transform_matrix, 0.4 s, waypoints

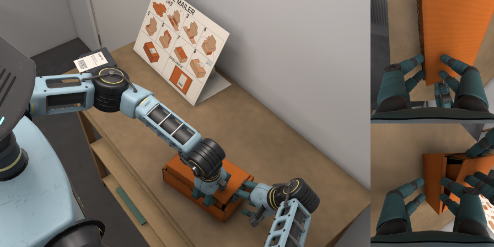R 513 -166 70, -14 57 -81, -19 79 59, 30, tips 18 -23 131, 19 23 131, -19 23 131, -19 -23 131. L 450 -97 104, 19 5 -98, 95 24 19, 29, tips 19 23 130, 19 -22 130, -19 -22 130, -19 23 130. Base. Camera 83 -454 1018, 39 50 -77, 79 -61 0
right matrix: -0.972 -0.194 -0.136 0.513 -0.237 0.786 0.571 -0.166 -0.004 0.587 -0.810 0.070; gripper: 0.030; thumb: 0.018 -0.023 0.131; index: 0.019 0.023 0.131; middle: -0.019 0.023 0.131; ring: -0.019 -0.023 0.131
left matrix: -0.241 0.952 0.189 0.450 0.970 0.237 0.045 -0.097 -0.002 0.194 -0.981 0.104; gripper: 0.029; thumb: 0.019 0.023 0.130; index: 0.019 -0.022 0.130; middle: -0.019 -0.022 0.130; ring: -0.019 0.023 0.130
base: 0.000 0.000 0.000

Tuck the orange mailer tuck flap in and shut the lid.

right matrix: -0.972 -0.192 -0.135 0.512 -0.235 0.794 0.561 -0.166 0.000 0.577 -0.817 0.063; gripper: 0.016; index: 0.019 0.018 0.130; middle: -0.019 0.018 0.131
left matrix: -0.240 0.971 0.004 0.465 0.971 0.240 0.001 -0.094 0.000 0.004 -1.000 0.088; thumb: 0.019 0.022 0.130; index: 0.019 -0.023 0.131; ring: -0.019 0.022 0.130
base: 0.000 0.000 -0.001
